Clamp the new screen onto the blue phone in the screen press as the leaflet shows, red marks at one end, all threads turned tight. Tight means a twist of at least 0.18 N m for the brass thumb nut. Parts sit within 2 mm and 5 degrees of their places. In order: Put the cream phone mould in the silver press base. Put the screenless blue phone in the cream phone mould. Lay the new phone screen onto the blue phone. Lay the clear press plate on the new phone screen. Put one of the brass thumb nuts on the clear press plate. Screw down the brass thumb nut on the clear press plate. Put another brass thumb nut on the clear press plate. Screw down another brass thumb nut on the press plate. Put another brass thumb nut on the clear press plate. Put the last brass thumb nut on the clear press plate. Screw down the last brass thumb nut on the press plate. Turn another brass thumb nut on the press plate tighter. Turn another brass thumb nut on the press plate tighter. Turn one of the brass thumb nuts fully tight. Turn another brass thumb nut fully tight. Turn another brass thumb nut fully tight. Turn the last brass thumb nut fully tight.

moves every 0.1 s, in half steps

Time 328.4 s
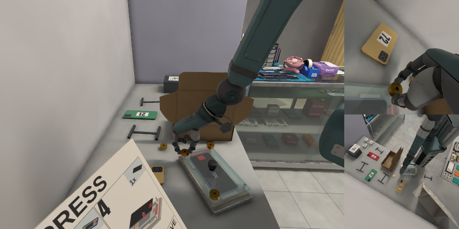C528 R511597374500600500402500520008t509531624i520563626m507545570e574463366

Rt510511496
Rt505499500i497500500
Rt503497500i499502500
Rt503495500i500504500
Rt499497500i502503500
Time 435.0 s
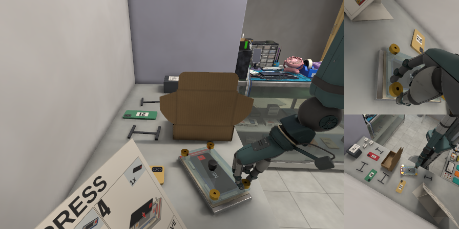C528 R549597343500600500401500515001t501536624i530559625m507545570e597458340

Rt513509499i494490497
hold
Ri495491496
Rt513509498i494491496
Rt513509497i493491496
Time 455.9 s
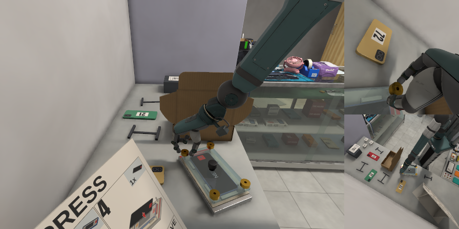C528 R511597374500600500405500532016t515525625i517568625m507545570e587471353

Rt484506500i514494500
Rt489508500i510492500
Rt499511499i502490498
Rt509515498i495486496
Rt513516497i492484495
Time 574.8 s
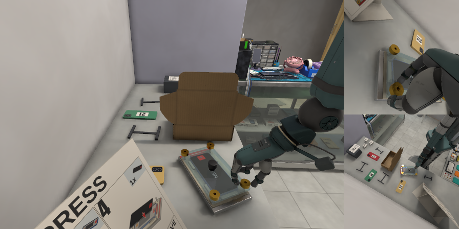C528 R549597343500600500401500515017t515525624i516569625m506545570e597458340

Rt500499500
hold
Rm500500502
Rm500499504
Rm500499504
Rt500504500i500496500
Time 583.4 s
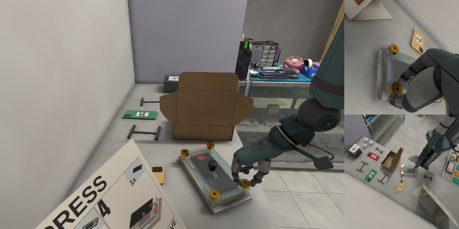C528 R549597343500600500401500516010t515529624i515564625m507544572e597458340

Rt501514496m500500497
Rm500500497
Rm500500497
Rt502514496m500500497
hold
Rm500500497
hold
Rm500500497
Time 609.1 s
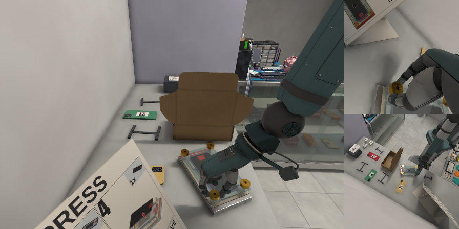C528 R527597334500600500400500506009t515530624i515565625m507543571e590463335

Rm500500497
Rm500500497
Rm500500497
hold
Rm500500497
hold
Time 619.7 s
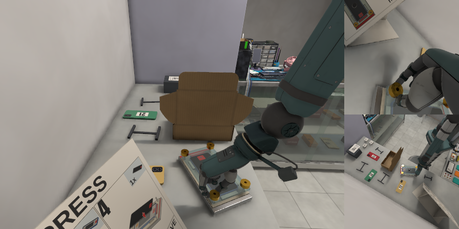C528 R526597334500600500400500505004t503534622i517562625m506544569e590464335

Rt512492502i498506500
Rt512491502i499507500
Rt502496500i503503500
Rt492500500i509499500
Rt486505500i513495500
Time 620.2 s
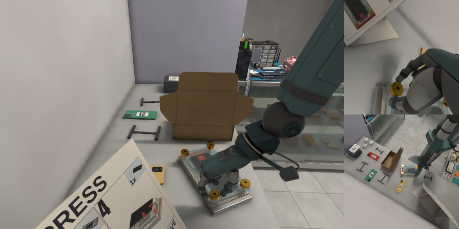C528 R527597334500600500400500506015t509526624i522568625m506544569e590463334

Rt486507500i512493500
Rt494509500i506492500
Rt504512499i498488498
Rt511516498i492484495
Rt514510499
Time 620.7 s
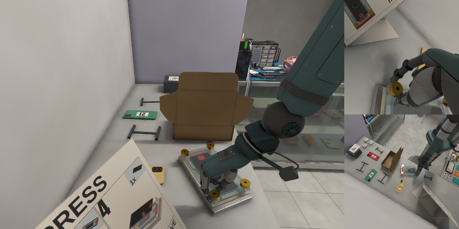C528 R527597334500600500400500506000t502537624i529559625m506544569e590463335

Rt513509499
Rt514509498i494488495
Rt514510497i493488494
Rt515511496i493487494
Rt516511496i493487494
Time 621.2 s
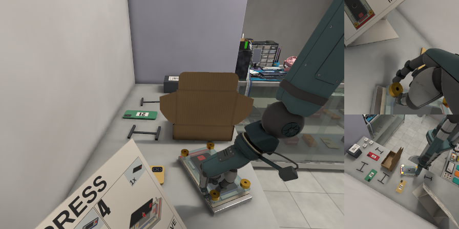C528 R527597334500600500400500506002t503535623i524561625m506544569e590463335

Rt516512496
Ri495486495
Rt516513496
Rt512512496
Rt512506498i499491497
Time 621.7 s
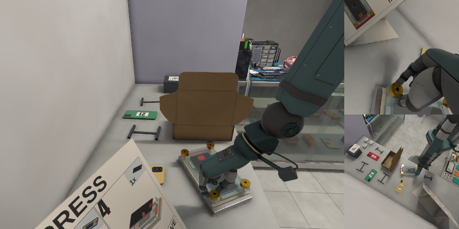C528 R527597334500600500400500505004t503534622i517562625m506544569e590463335

Rt512496501i499501499
Rt513491502i499507500
hold
hold
hold
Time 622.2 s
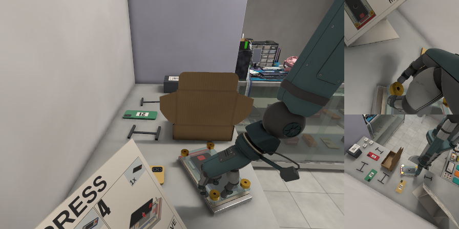C528 R527597334500600500400500505016t515526624i515569625m506544569e590463334

Rt500499500
Rt499500500
Rm500499503
Rt500500501m500499504
Rt500497501i499503501m500499504
R500486500t501485500i500514500m500500502
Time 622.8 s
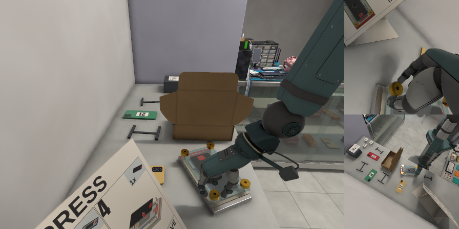C528 R527597334500600500400500506018t515524625i515571626m506543573e590463335

R500464500t500474500i500525500m500500502
R506440509501502503500t500467499i500532498
R515426521500506504500t500476499
R527426540500510507500t500487498
R538436556501514510500
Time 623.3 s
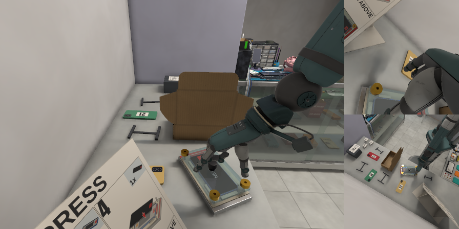C528 R531581340496600500401496511070t515489623i515605624m506543575e603453336

R548448567502516513500
R554454568503518514500
R553460563504518512500
R547466554503516511500
R536474541502512508500
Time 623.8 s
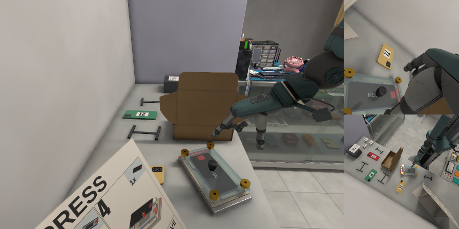C528 R542570354485599503404485524071t515488623i515606624m506543575e619445339

R526482530501508505500
R517490518
R506496509502502501500
hold
hold
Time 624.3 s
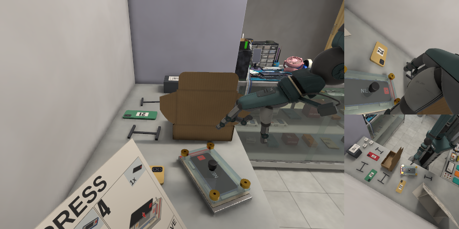C528 R546568358483598505406482528071t515488623i515606624m506543575e623444339

hold
R502500501
hold
hold
hold
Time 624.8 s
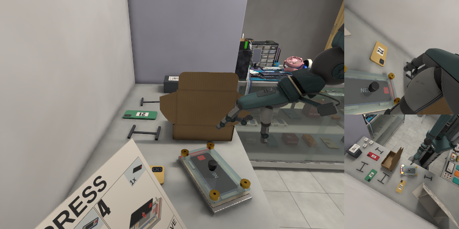C528 R546568358483598505406482528071t515488623i515606624m506543575e623444339

hold
hold
hold
hold
hold
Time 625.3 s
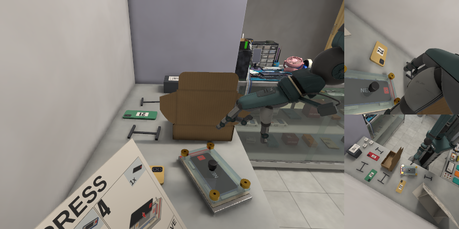C528 R546568358483598505406482528071t515488623i515606624m506543575e623444339

done
